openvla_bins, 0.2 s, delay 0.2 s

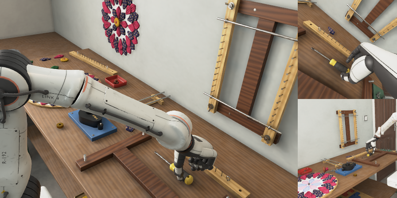R 136 253 936, -6 86 51, 74 -31 60, 29, tips 21 31 177, 22 102 178, 9 61 105, -14 57 93, -30 55 84. Base. Camera 1524, 5 -86 -50

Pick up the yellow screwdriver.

128 129 129 128 128 128 53 128 128 128 128 128 128 128 128 128 128 128 128 128 128 128 128 128 128
